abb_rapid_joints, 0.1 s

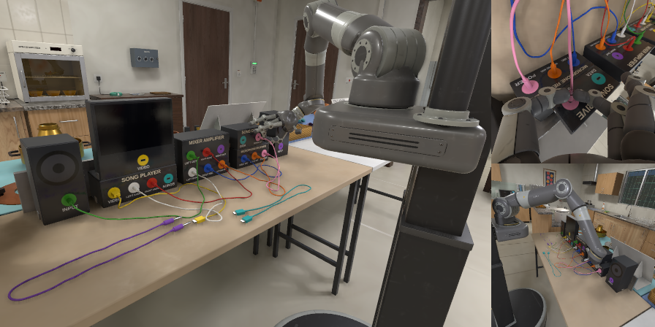R joints 47 64 -19 83 -78 -85 31, 546 -409 138, 64 44 -63, 18 71 68, 4, tips 0 -18 158, 30 94 176, 0 9 161, -30 94 177. Torso joints 868. Base. Camera -7 718 437, 47 -82 -32, -86 -51 4
MoveAbsJ [46.9,64.4,-18.8,83.4,-78.1,-84.7,31.4], vmax, fine, tool0;
g_MoveTo 3.7;
Set_thumb [0.0,-17.5,158.2];
Set_index [30.3,94.1,176.4];
Set_middle [0.0,9.4,161.5];
Set_ring [-30.3,93.9,176.6];
Set_torso [867.7];
Set_base [0.0,0.0,0.0];

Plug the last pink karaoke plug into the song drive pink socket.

MoveAbsJ [46.8,64.6,-18.7,82.9,-78.1,-84.5,31.7], vmax, fine, tool0;
g_MoveTo 0.0;
Set_thumb [0.0,-5.7,151.0];
Set_index [30.3,93.6,176.9];
Set_middle [0.0,-7.0,150.8];
Set_ring [-30.3,94.0,176.6];
Set_base [-0.1,0.0,0.0];
